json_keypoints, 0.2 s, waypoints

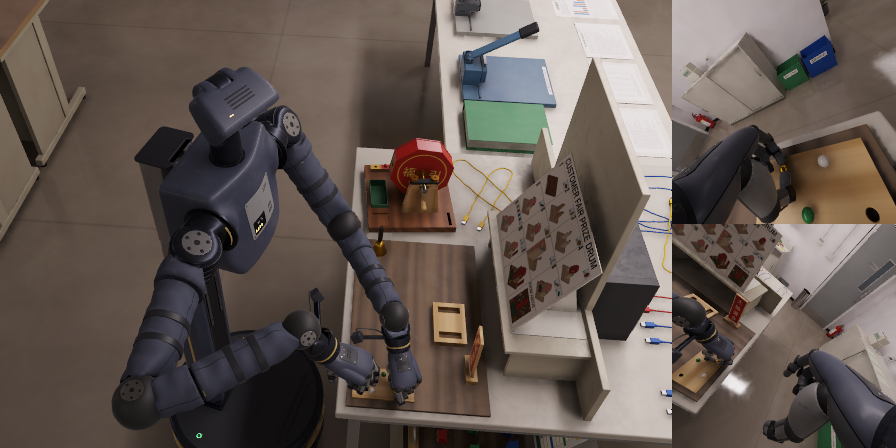R 449 -293 323, 0 0 -100, 97 25 0, 46, tips 15 5 125, 15 88 125, 6 44 74, -10 40 66, -21 39 59. L 520 -120 15, -1 0 -100, -57 82 1, 2, tips 18 -34 106, 18 -58 108, 7 -44 67, -9 -40 59, -21 -40 54. Base. Camera 620 -975 1535, -21 66 -73, 95 32 2
{"right": {"points": [449.8, -293.1, 443.4, 417.4, -301.4, 323.6, 481.0, -284.7, 323.3], "thumb": [15.3, 5.3, 124.7], "index": [15.4, 88.4, 125.4], "middle": [6.0, 43.8, 74.3], "ring": [-9.9, 40.3, 66.0], "little": [-21.3, 38.9, 59.4]}, "left": {"points": [521.2, -120.8, 134.8, 514.1, -111.3, 14.8, 526.7, -129.5, 14.7], "thumb": [17.7, -33.6, 106.2], "index": [18.3, -57.8, 107.8], "middle": [6.7, -43.8, 66.8], "ring": [-9.5, -40.5, 59.0], "little": [-21.3, -39.8, 53.6]}, "base": [0.0, 0.0, 0.000]}

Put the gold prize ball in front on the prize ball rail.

{"right": {"points": [449.8, -293.1, 443.5, 417.2, -301.4, 323.6, 481.2, -284.6, 323.3], "thumb": [15.2, 4.7, 124.7], "ring": [-10.0, 40.4, 66.1], "little": [-21.1, 39.5, 58.7]}, "left": {"points": [521.2, -118.9, 159.6, 514.9, -110.3, 39.7, 526.3, -126.8, 39.6], "thumb": [18.5, -36.4, 104.4], "index": [19.2, -54.6, 105.8], "middle": [6.6, -43.8, 65.1], "ring": [-9.6, -40.4, 58.8], "little": [-21.2, -40.5, 52.5]}}
